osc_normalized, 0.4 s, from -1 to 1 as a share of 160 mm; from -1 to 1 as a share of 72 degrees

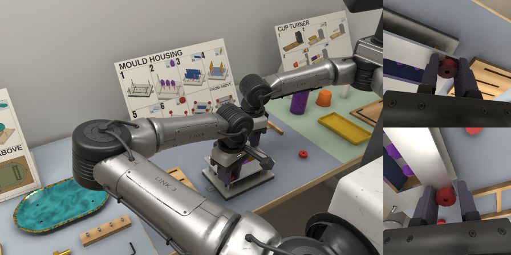R 513 -84 81, 0 0 -100, 98 -19 0, 32. L 419 58 82, 1 0 -100, -22 97 0, 26. Base. Camera -74 454 693, 70 -40 -59, -50 -86 -1

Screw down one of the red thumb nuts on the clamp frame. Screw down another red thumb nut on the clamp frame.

[-0.030, -0.078, 0.009, 0.000, -0.001, 0.030, 0.31, 0.000, 0.000, 0.000, 0.000, 0.000, 0.000, 0.56, 0.000, 0.000, 0.000]
